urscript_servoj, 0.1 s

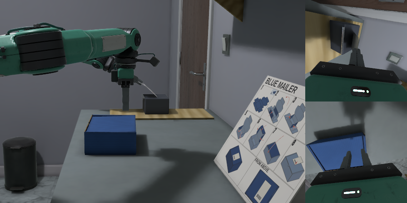R joints 100 22 -92 82 -82 93 62, 651 -75 1011, 0 -1 -100, -4 -100 1, 30. L joints 112 69 -121 98 47 -31 -31, 740 478 1011, 86 1 -50, 50 1 86, 0. Torso joints 578. Base. Camera 595 -1290 1255, 11 98 -19, 99 -11 2
servoj([1.7407, 0.3903, -1.6087, 1.4285, -1.4251, 1.6228, 1.0812]) # right
rq_move(185) # right
servoj([1.9620, 1.2024, -2.1185, 1.7122, 0.8225, -0.5491, -0.5343]) # left
rq_move(255) # left
set_torso([0.578])
set_base([0.000, 0.000, 0.0000])

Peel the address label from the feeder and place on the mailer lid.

servoj([1.7403, 0.3902, -1.6089, 1.4274, -1.4253, 1.6227, 1.0803]) # right
servoj([1.9868, 1.1940, -2.0876, 1.7885, 0.8175, -0.6379, -0.5096]) # left
set_base([0.000, 0.000, 0.0001])
